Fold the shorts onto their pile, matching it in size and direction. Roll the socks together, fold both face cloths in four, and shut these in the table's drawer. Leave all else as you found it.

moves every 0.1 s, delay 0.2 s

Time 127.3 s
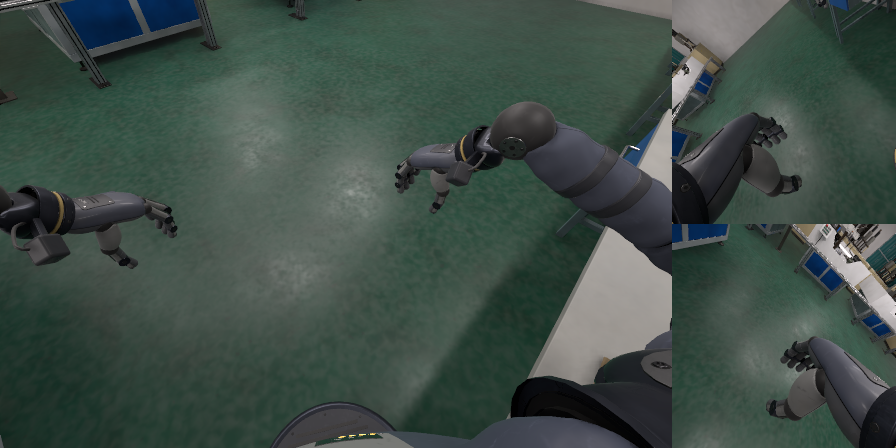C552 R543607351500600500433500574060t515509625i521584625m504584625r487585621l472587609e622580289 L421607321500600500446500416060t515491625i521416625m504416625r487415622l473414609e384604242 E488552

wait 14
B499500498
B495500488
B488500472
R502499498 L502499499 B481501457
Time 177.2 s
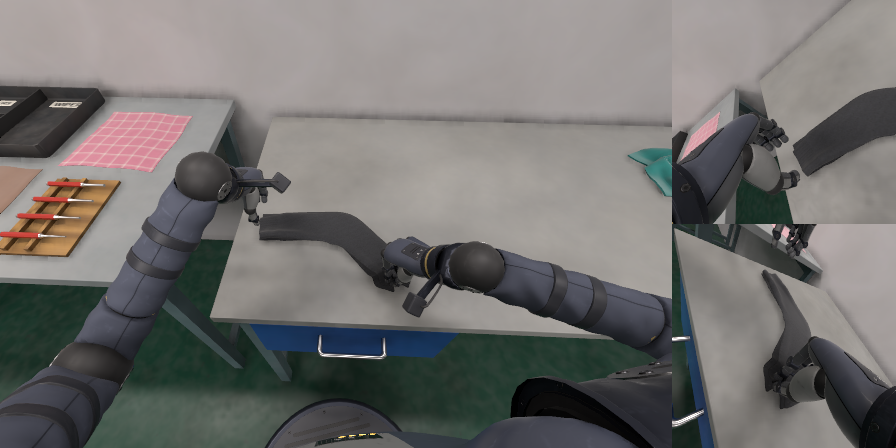C552 R531641324497600505438494578000t515537626i521550625m504550625r487547622l472549609e623593272 L460620354500600503497503400046t515484624i521423625m504422626r488422622l472420610e417613273 E488552

Ri497473485
hold
hold
hold
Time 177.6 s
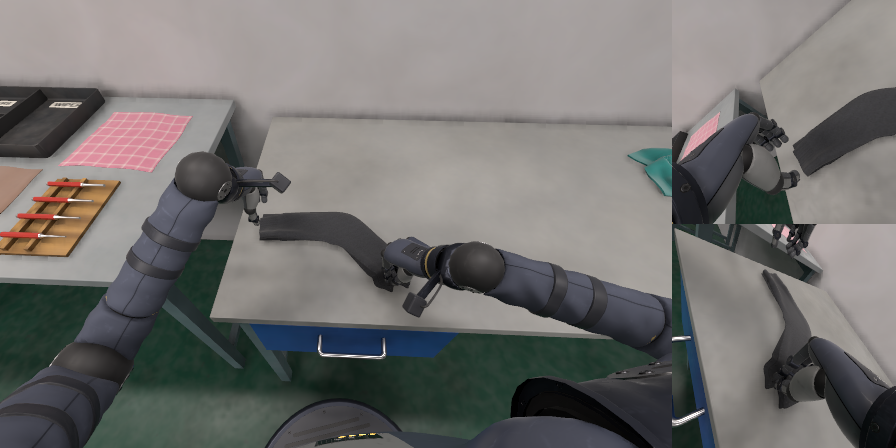C552 R531641324496600504438494578000t515540625i522551626m506550625r487547622l472549609e623593272 L460620354500600503497503400046t515484624i521423625m504422626r488422622l472420610e417613273 E488552

hold
R499500500498500498500
R499497501495500496500
R497492504493499495500
R496487506491499493500
